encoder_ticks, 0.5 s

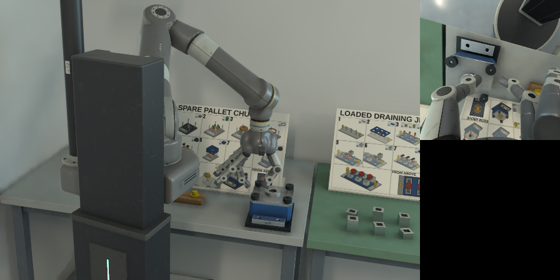R joints -36 58 -83 139 52 73 129, 351 -192 878, 1 0 -100, -41 91 -1, 34, tips 0 -30 175, 30 119 162, 0 27 178, -30 123 159. Torso joints 742. Base. Camera -1125 -732 1575, 85 41 -34, 44 -90 3
1637,2707,1106,3628,2644,2876,3519,34,0,-30,175,30,119,162,0,27,178,-30,123,159,742,0,0,2048

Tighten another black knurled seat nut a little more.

1634,2660,1183,3519,2599,2825,3318,34,0,-29,175,30,125,156,0,27,178,-30,125,157,742,0,0,2048
